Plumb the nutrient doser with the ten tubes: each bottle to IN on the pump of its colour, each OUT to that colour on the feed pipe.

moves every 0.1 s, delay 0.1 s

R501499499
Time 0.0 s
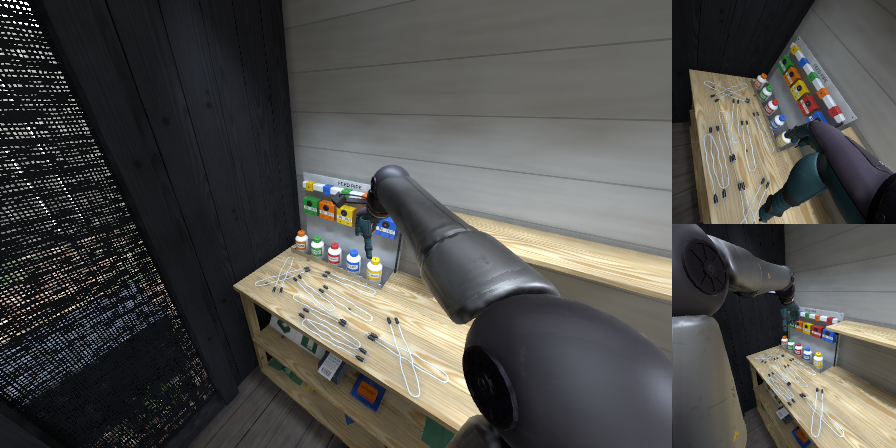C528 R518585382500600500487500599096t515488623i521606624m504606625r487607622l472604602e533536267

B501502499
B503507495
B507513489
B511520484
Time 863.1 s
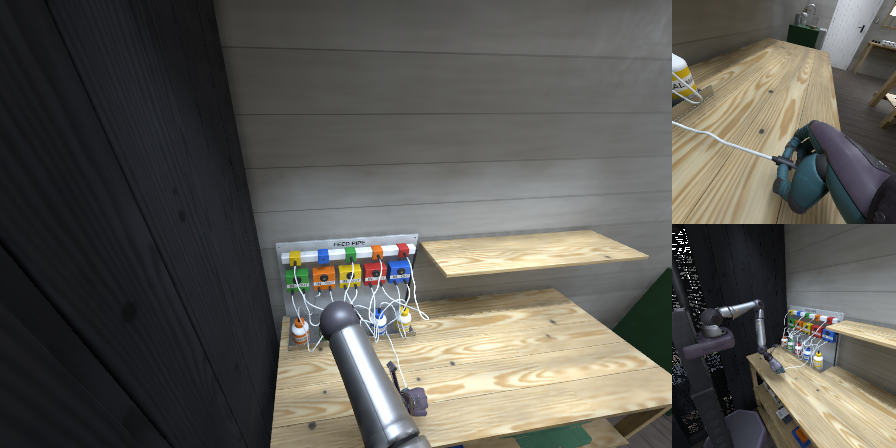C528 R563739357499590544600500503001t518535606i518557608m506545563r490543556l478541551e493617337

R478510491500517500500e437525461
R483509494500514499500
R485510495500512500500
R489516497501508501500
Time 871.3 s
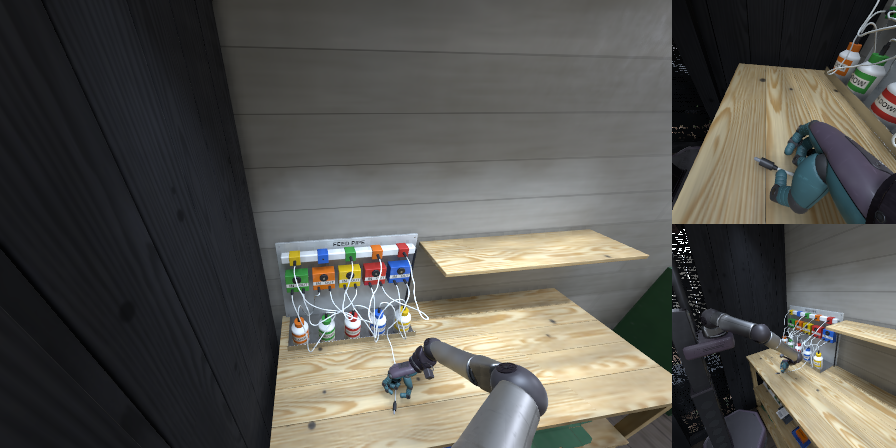C528 R555743358488589456404501528013t517527607i517567608m506544574r490540566l479539560e598638314

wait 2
R500499500500500500500
R499501498
R496509490496503502500
R493517481492506503500
R493520481492506502500
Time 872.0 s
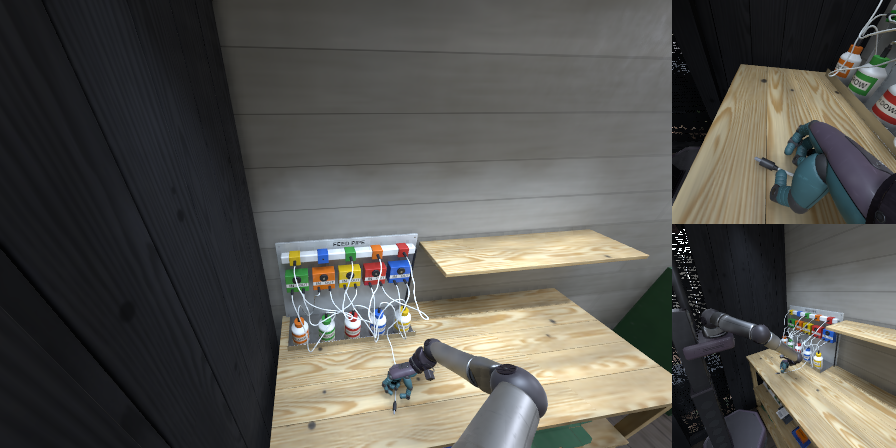C528 R554744358487588455404500528013t517527607i517567608m506544574r490540566l479539560e598639313

R495518486
R497512493
R498507497
hold
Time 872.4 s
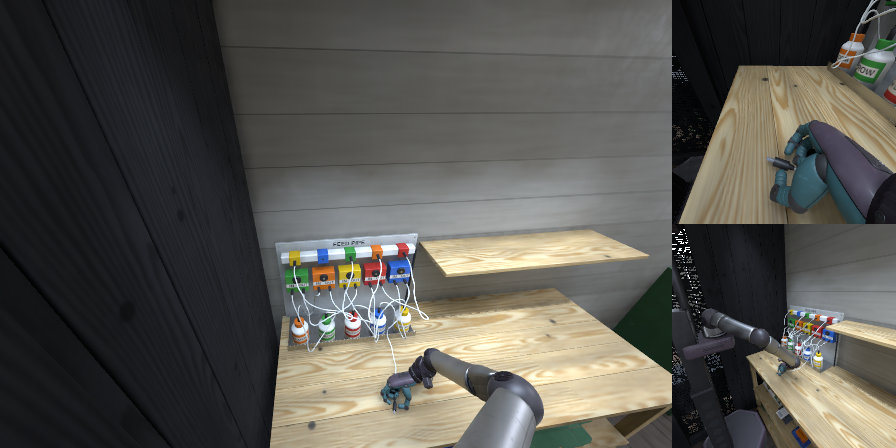C528 R552750352483585450406500533013t517527607i517567608m506544574r490540566l479539560e598645312

hold
hold
Rt500505500i500495500
hold
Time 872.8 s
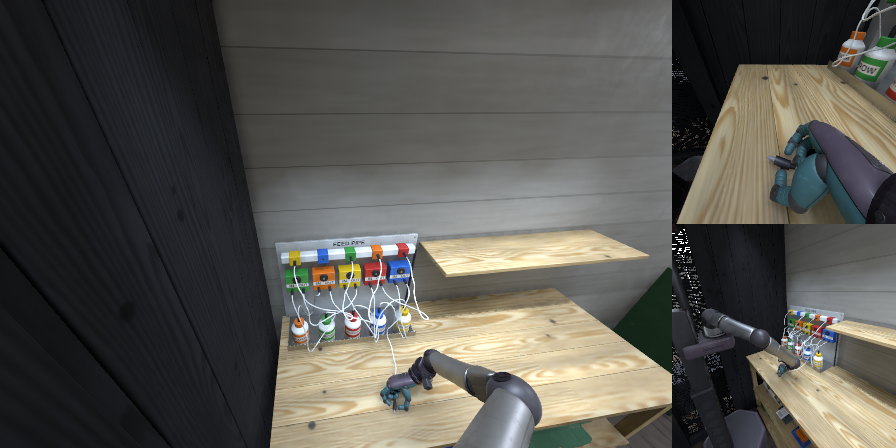C528 R552751352483585450406500533013t517527607i517567608m506544574r490540566l479539560e597645312

Ri501495500
Ri501495500
Rt500501500i501495500
Rt500498500i500495500
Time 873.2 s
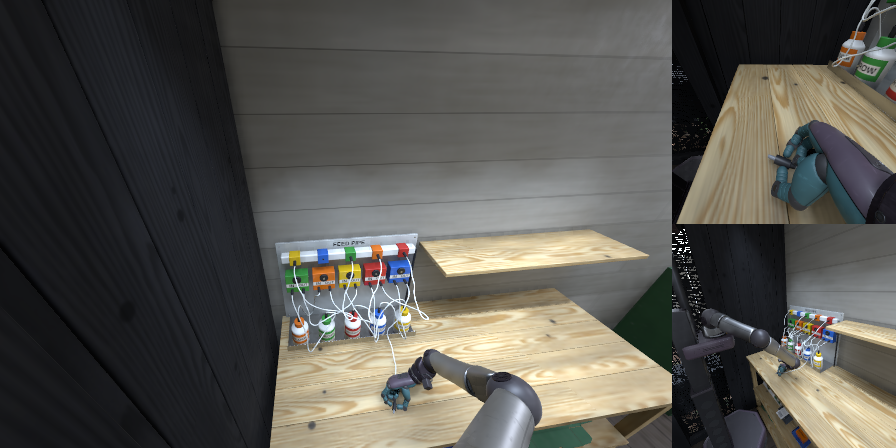C528 R552751352483585450406500533005t518532607i518561608m506544574r490540566l479539560e597645312

Ri500499500
Rt501508496i501492495m500500498r500500499l500501499
Rt502518491i503485490m500500497r500500497l500500497
Rt503523487i505481486m500500497
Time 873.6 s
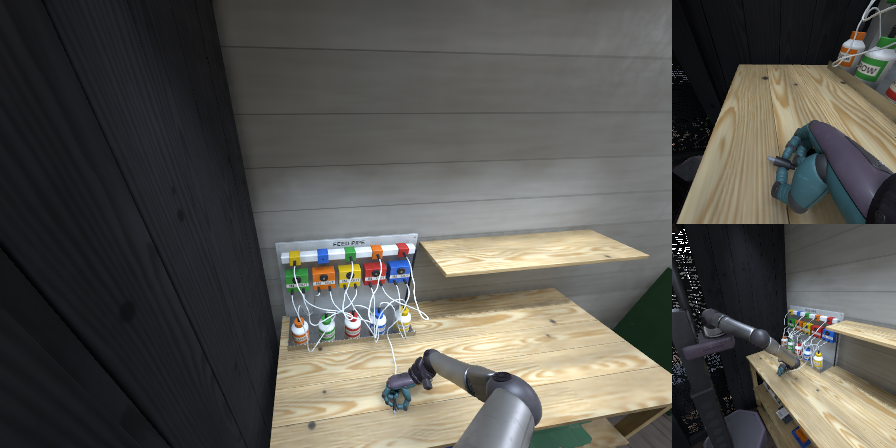C528 R552751352483585450406500533004t517531606i518557608m506544574r490540566l479539560e597645312

R500499499i504481488m500500497r500500497l501500497
R500497500i504481487m500500497r500500497l501501497
R501494503m500500497r500500497
R502490507m500500497r500500497l500500498
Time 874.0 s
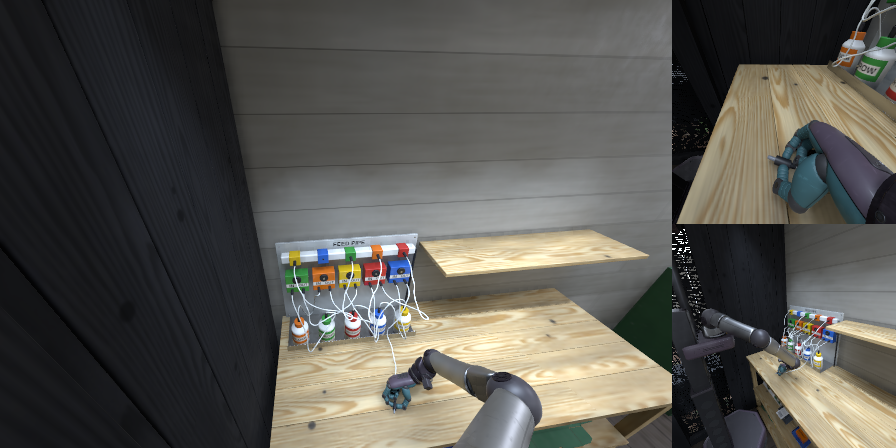C528 R553751352483585450406500533001t518534606i519557607m506544570r490540562l479539556e597645312

R503481509m500500497r500500497l500500498
R503469510
R502467508m500500497r500501497l500501498
R502477504
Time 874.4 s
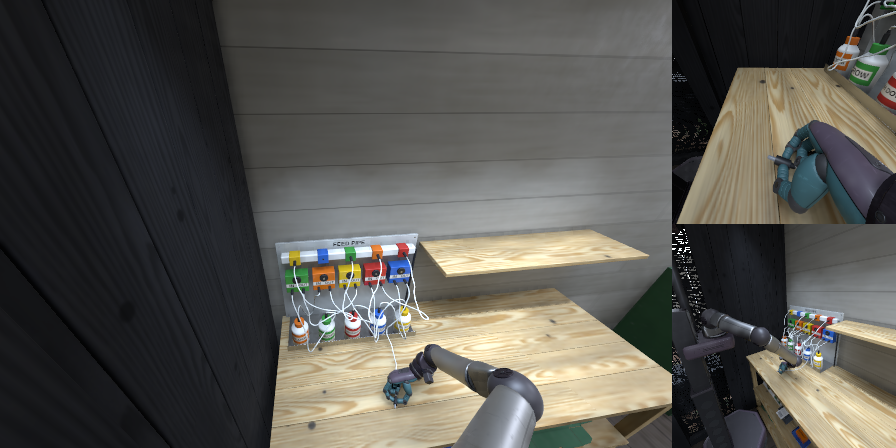C528 R553746355483585450406500533001t518535606i518557608m506544566r491540559l479540553e598641313

hold
Rm500501498r499501499l500501499
hold
hold
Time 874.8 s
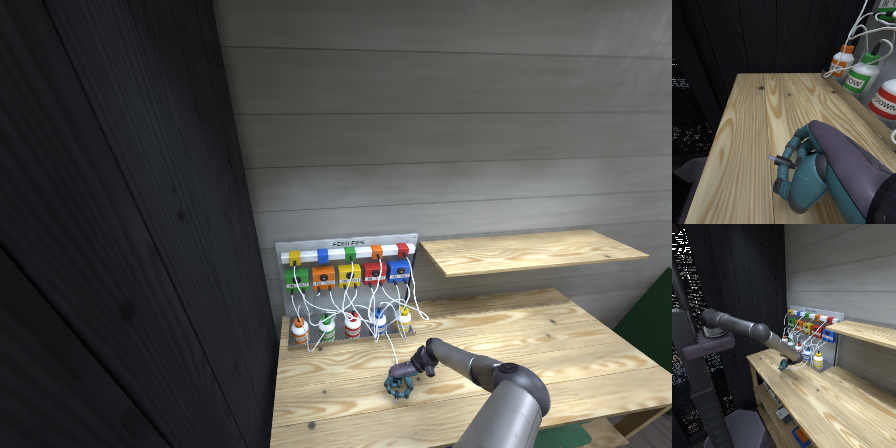C528 R554740357483585450406500533001t518535606i518557608m506544563r490541557l479541552e599637313

Rr500502499
R499499499
R498499499
hold
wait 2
